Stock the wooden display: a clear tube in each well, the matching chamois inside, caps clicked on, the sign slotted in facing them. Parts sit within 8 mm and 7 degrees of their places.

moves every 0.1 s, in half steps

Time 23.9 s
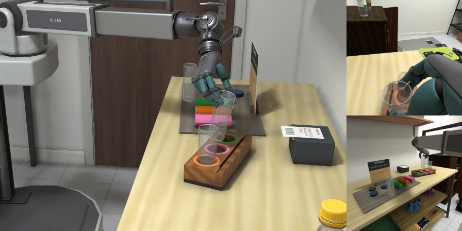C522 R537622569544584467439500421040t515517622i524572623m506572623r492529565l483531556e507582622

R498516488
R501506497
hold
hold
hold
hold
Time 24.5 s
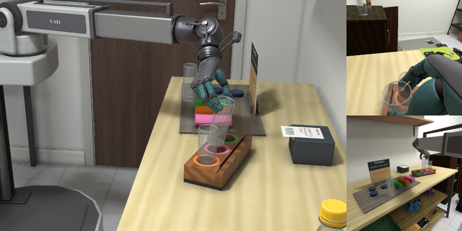C522 R536624567544583466439500421040t515517622i524572623m506572623r492529565l483531556e507584620

R501498504
hold
hold
R501500502
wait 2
R501504497499500503500t500514497r500500498
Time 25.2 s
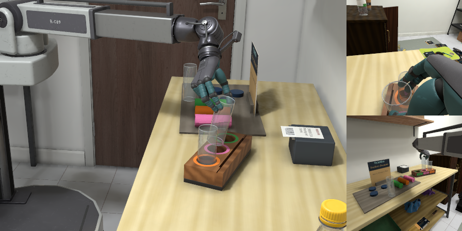C522 R536624568544583466439500421040t515517622i524572623m506572623r492529565l483531556e507584621

R501510497
R503514497
R506516498
R506514498497500499500
R504512499496500495500
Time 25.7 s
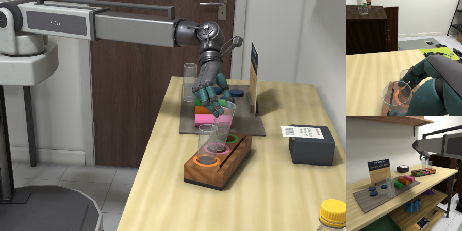C522 R537627567543583465439499421040t515517622i524572623m506572623r492528564l483531556e508588620

R495516504492500490500
R485524512488500485500
R481530517486500484500
R483534517488500485500
R487532511492500488500
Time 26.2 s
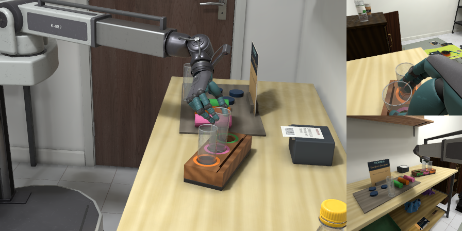C522 R534633570553574458439499421040t515517622i524572623m506572623r492528564l483531556e500597626

R492528507493500492500
R497514503
hold
hold
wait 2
R499502498
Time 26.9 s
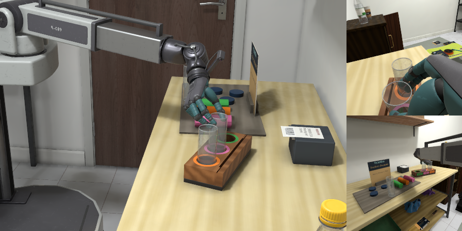C522 R533637570555570456439498421040t515517622i524572623m506572623r492528564l483531556e498602628

hold
hold
hold
R503498503t501507500i500497500m500496499r500500499
R503496503t501500500i500501500m500499500r500500501
R503496503t500499500m500501500r499500500
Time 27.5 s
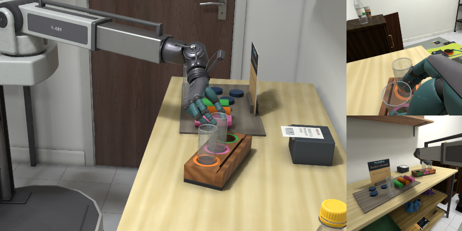C522 R533637571555570456439498421043t515515622i524573623m507572623r492528565l483531556e498602628

R503494503i500501500m500501500r500500499
R503476503t499500500i500501500m500501500r500500499
R501452504t500499500i500501500m500501500
R499426509t500495500i500505500m500505500r500500501
R497406520500498500500t500492499i500509500m500513499r500500504l500500502
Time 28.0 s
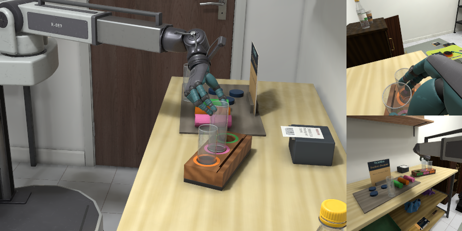C522 R533624572555571456439498421050t515512622i524577623m507577624r492528565l483531556e498594629

R494396542501496502500t500490500i500512500m500514499r499502509l499500507
R488396563501496502500t500491500i500511499m500512499l499500510
R485406584503494501500t500491501i500511499m500510500r499502508l500500510
R481418596503494503500t500494500i500508499l500501508
R480432607501494504500t500498500r500501503l500501502
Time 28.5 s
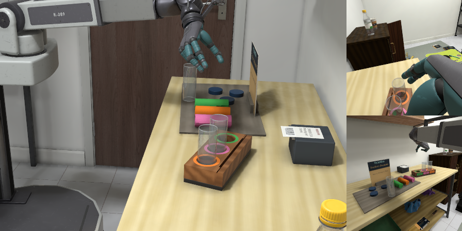C522 R529599592556573460443499418080t515499622i524594622m507594623r491531577l482531568e492571644

R480442613501492504500l500501502
R479454620503492503500l500501502
R477466622503492503500
R478480624503492503500
R479488626503492503500
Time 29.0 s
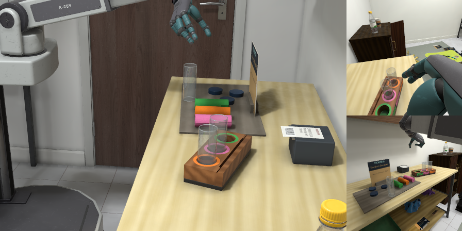C522 R522589625556575465449499414080t515499622i524595622m507595623r491532578l482532570e483561670

R479500628503492503500
R479510628503494503500
R481520626503494503500
R480528624504492505500
R481540621504492505500
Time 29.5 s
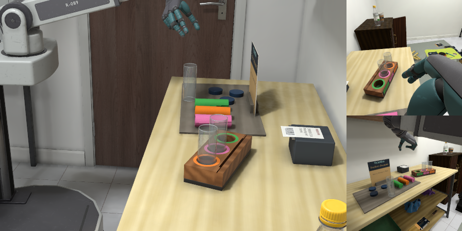C522 R516593659556577470454499411080t515499622i524595622m507595623r491532578l482532570e475563697

R483548620503492503500
R484556616503492503500
R484564612504492505500
R486574605504492505500
R490580597503494503500
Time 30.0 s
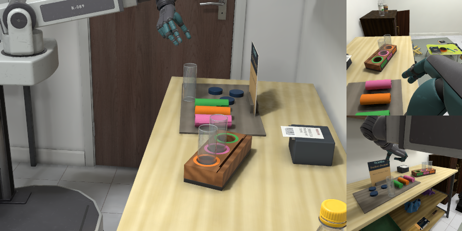C522 R511609688556579475460499408080t515499622i524595622m507595623r491532578l482532570e468574720

R496578578503496503500
R499570558
R503554533
R507538514
R505520502
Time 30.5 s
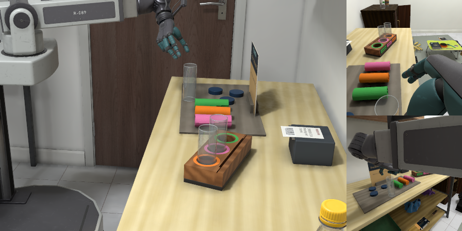C522 R511624700556580476461499408080t515499622i524595622m507595623r491532578l482532570e467587730

R502508499
hold
hold
R507514495t500503500i500497501m500497500
R513526495t500505500i500495501m500495500
R517534494501498502500
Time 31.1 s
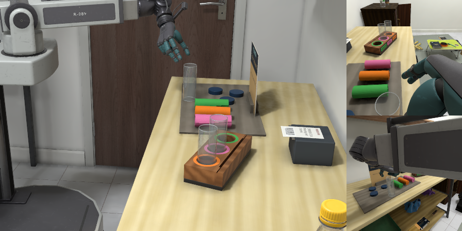C522 R512627699555580476461500408076t515502622i524592622m507592623r491532578l482532570e469589730

R518536491t500504500i500495501m500495500
R518536491t500503500i500494500m500495500
R518536491t500503500m500495500
R516530492t500503500i500496500m500495500
R513522493t500503500i500495500m500495500
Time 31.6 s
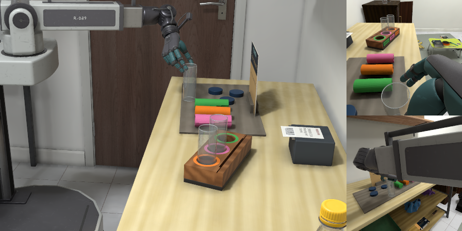C522 R516636698555580477462499408063t515507622i524585623m507585623r491532578l482532570e473597729

R507512495t500503500i500494500m500495500
R503504497t500504500i500495500m500495500
Rt500504500i500495500m500495500
Rt500504500i500495500m500495500
Rt500504500i500495500m500494500
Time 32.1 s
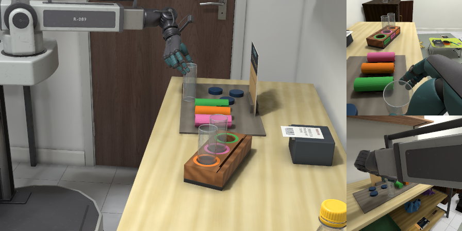C522 R517638697555580477462500407049t515513622i524576623m507577623r491532578l482532570e474598728

Rt500504500i500495500m500494500
Rt500499500i499500500m500494500
Rt500503500i499499500m500499500
Rt501509499i499497500m500498499r500499498l500500499
Rt501515497i500494499m500496498r500499496l501499496
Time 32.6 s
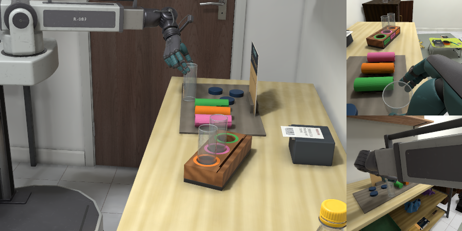C522 R517638697555580477462500407045t515514622i523575623m507574623r491531578l482532570e474598728

Rt501515497i500493499m499493498
Rt501515497i499490499m499491498r500499496l502499496
Rr500499496l502500496
Rr500499496l501500496
R501496497r500499496l501499496
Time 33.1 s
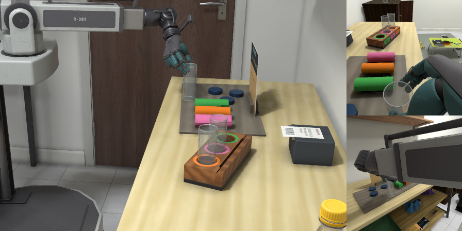C522 R517638697555580477462500407041t515516622i523573623m506572623r492530572l484531563e474598728

R502478495m500493498r500499496l500499496
R504458486t500514498r500499496
R511442458503502501500r500499496l500500498
R518436426503502503500r500500496l500501498
R526442400501504504500
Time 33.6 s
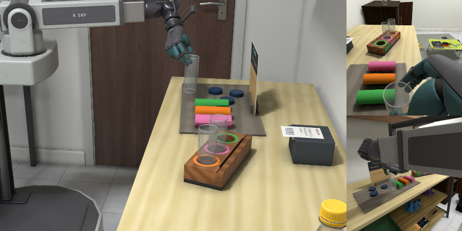C522 R519626689554581478461501408041t514516622i523572623m506572623r492528567l483530558e476588721

R530454386502504506500i500493499r500500496
R532464379502504506500
R530472375502504506500
R532480374502506506500
R532484374502506506500
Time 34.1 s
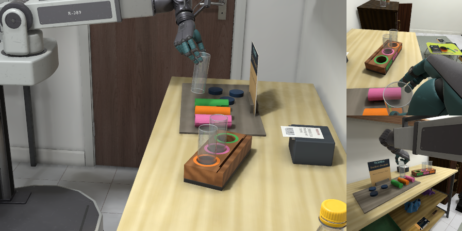C522 R527617658548585478458501409041t514516622i524572623m506572623r492528565l483531556e487578695

R532490374502506506500
R532494374502504506500t502514497
R532498374502504506500
R531502372503506508500
R533506372503506508500
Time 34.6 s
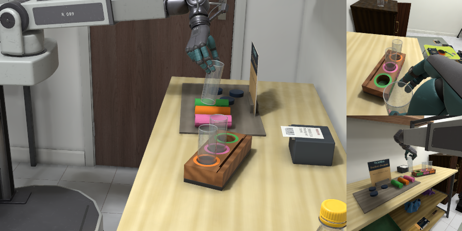C522 R535615624542588479454501411041t514516622i524573623m506572623r492528565l483531556e500575666

R534510374502504506500
R532516379502504506500
R531520383502504506500
R526526400
R520530419499502503500
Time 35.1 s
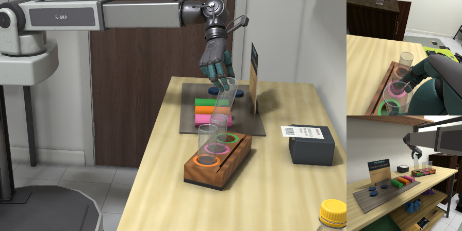C522 R543620593536591480451501413041t514516622i524573623m506572623r492528565l483531556e512577638

R515530446
R508526470
R504514488
R501506497
hold
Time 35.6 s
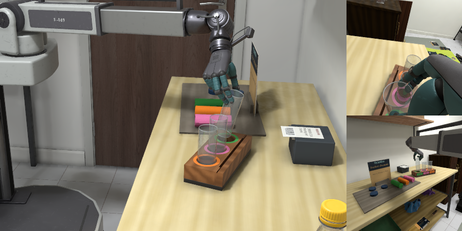C522 R545625585536591480450500413041t514516622i524573623m506572623r492528565l483531556e515581631

hold
R504500501497500499500
R507500502t503514498i499492499
R509506501497500499500
R508512499
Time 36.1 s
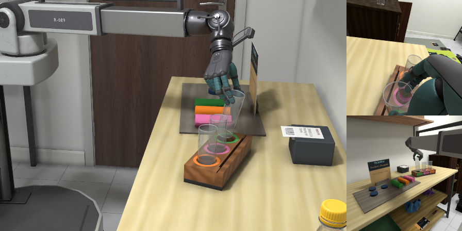C522 R546625585536591478450499413041t516516622i524573623m506571623r492528565l483531556e515582632

R506514498497500499500
R504512499496500495500
R493516505494500489500
R481522511492500484500t500514497
R477530514489500481500
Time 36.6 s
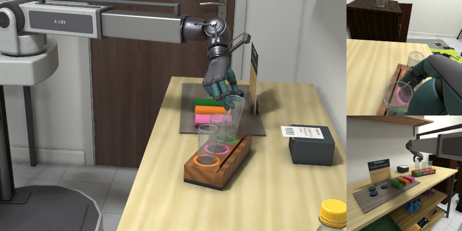C522 R545630586543587474450499413041t516516622i524573623m506571623r492528565l483531556e511588634

R479534514490500482500
R484532510492500488500
R490528508495500491500
hold
R498506501
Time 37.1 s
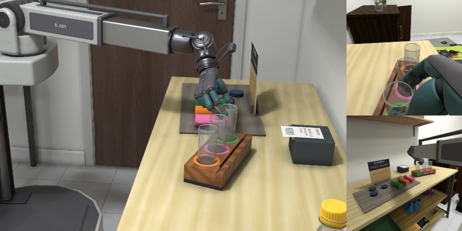C522 R541636588552580469450499413041t515516622i524573623m506571623r492528565l483531556e504597639

hold
hold
R503498501t501511499i499494499m500495499
R503496503t500504500i500498500m500498500r500500499
R504496505t500499500i500501500m500501500r500500501
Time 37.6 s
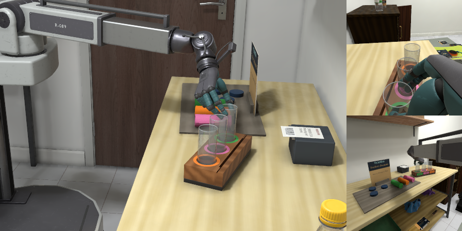C522 R541636588552580469450499413042t515515622i524573623m506572623r492528565l483531556e504597639

R503494503r499500500
R503478501i500501500m500501500r500500499
R501458502t500499500i500501500r500500499
R495434510500498500500t500497500i500503500m500503500
R489420523500494500500t501494499i500508499m500509499r500500503l500499504
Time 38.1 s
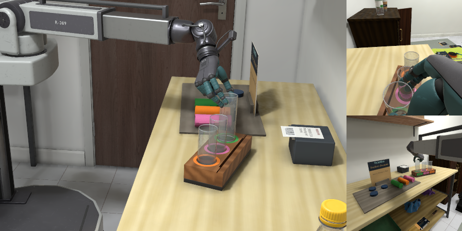C522 R541625590552580470451499413049t515512622i524576623m506575623r492528565l483531557e503590640

R475424545500488500500t501492499i500511499m500513499r500501505l499500505
R466440565500482500500t500492500i500511500m500512500r500501505l499501510
R458462580500478500500t500496500m500507500l500501508
R455484588500476500500t500499500r500501503l500501503
R455510588503476501500t500502500r499501503l500501502
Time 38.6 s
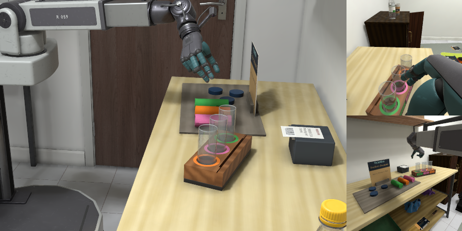C522 R531614610557580479467499405069t515505621i524589623m506589623r492530573l482532565e487579654

R460530586503476501500r499501503l500501502
R465550580501476502500r499501503l500501503
R470566572500476500500r500501503
R479578560502476499500r500501503
R484584550503478501500l501500501
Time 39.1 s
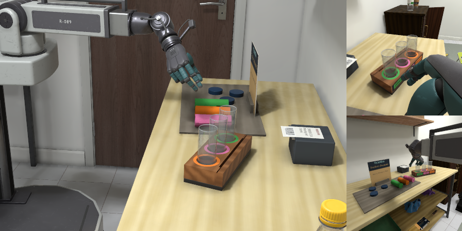C522 R522630629560580493489500401067t515507622i524589623m506589623r491531577l482533568e470590667

R493582534503482501500l501500503
R499574522503488501500
R504556511501492502500l500500501
R506538504l500500501
R504520501
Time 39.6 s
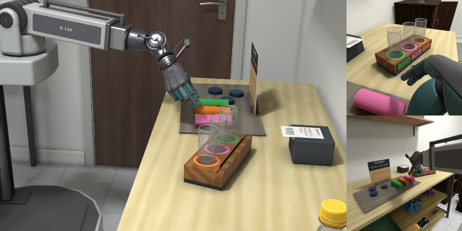C522 R522646634559580498497500400067t515507622i524589623m506589623r491532579l482532570e466604670

hold
hold
hold
hold
R507512495m500498500
R510524492t500504500i500497500m500495500
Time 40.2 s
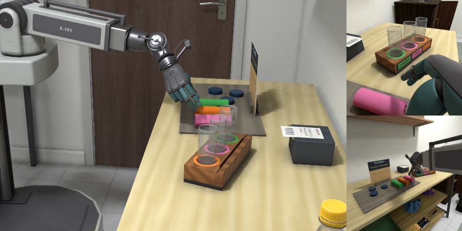C522 R523647634559580498497500400067t515507622i524589623m506589623r491532579l482532570e467605669

R512532492
R513536493i500496500m500495500
R515536495t500502500i500495500m500495500
R513536495t500502500i500495500m500495500
R512530498t500502500i500495500m500495500
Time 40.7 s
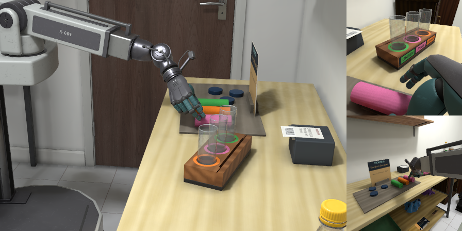C522 R526656632559581498497500400055t515511622i524582623m506581623r491532579l482532570e471612668

R508522499t500503500i500495500m500495500
R504512501t500503500i500495500m500495500
Rt500504500i500495500m500495500
Rt500504500i500495500m500495500
Rt500504500i500495500m500495500
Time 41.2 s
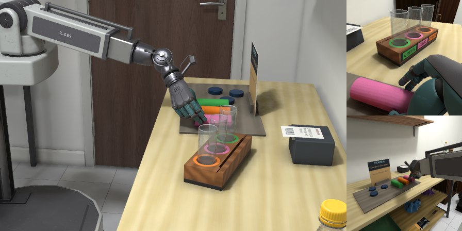C522 R527659632559581498497500400043t515516622i524575623m506573623r491532579l482532570e472615668

Rt500503500i500495500m500495500
Rt500503500i500495500m500495500
Rt500504500i500495500m500495500
Rt500505500i500494500m500494500
Rt500505500i500494500m500494500
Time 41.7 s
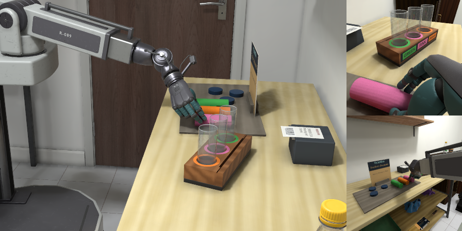C522 R527659632559581498497500400031t516520622i524567623m506567623r491532579l482532570e472615668

Rt499505500i500494499m500493499
R502502499t499506500i500494499m500493499
Rt500506500m500492499
Rt500507499
Rt500508499m500497499
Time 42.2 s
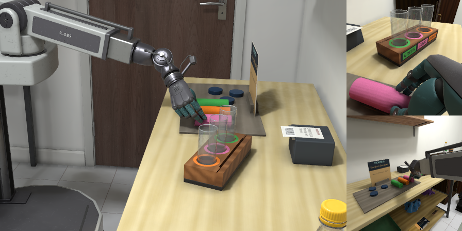C522 R527659632559581498497500400022t515524623i524561622m507562624r491532579l482532570e472615668

Rt500503499
Ri500497499
hold
Ri500498500
Ri499500500
hold
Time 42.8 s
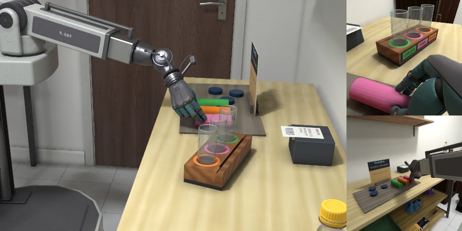C522 R527659632559581498497500400023t515523622i524560622m507562624r491532579l482532570e472615668

R502496499i500497499
R502476499i500495499
R502452499497498503500i500497499
R504424494487486511500i499500500
R506402487474474524500i500498500
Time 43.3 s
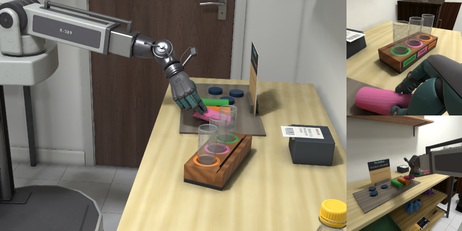C522 R527649632556583497501496400021t515523622i524558622m507562624r491532579l482532570e472607668

R507398478464464532500i500496499
R510408473461458535500
R510416467458456538500i500495499
R511420460458458538500i500495499
R513426453458458538500i500495499
